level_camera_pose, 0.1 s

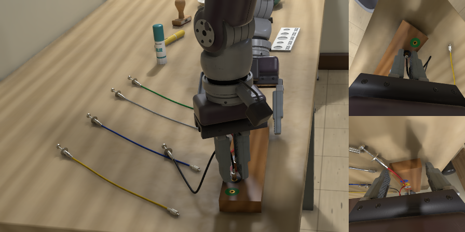R 88 469 883, -10 84 -53, 98 0 -19, 80. L 42 451 721, 0 100 0, -98 0 -20, 16. Camera 489, -5 44 90, 99 10 0
R522617471490584447598500481080 L511613430500600500402500480016

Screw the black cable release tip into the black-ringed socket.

R522615472490584447598500481080 L511611430500600500402500480016
